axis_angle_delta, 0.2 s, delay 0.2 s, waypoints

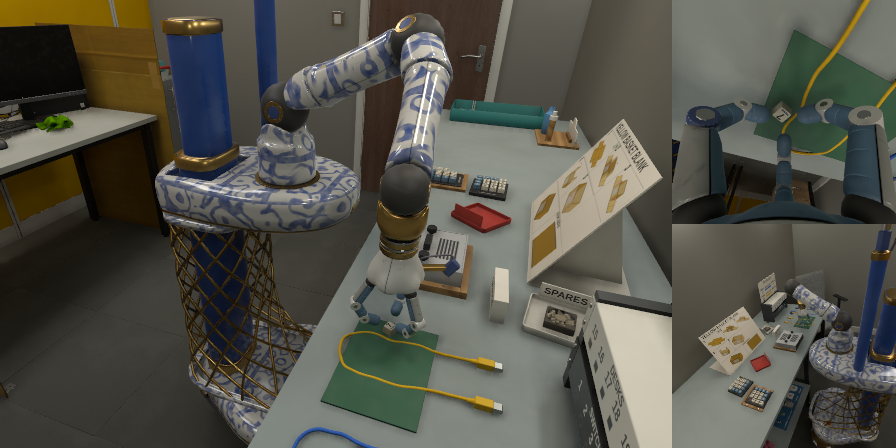R 403 -325 25, -1 1 -100, -13 -99 -1, 34, tips 0 -25 133, 21 12 132, -22 13 133. Base. Camera 493 -889 521, -28 83 -48, 94 33 2

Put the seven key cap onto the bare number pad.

position: 0.0 0.0 -0.5; rotation: -0.95 -0.32 0.00 0.5; gripper: 3.4; index: 0.0 0.0 0.0; middle: 0.0 0.0 0.0
base: -0.1 0.0 0.0
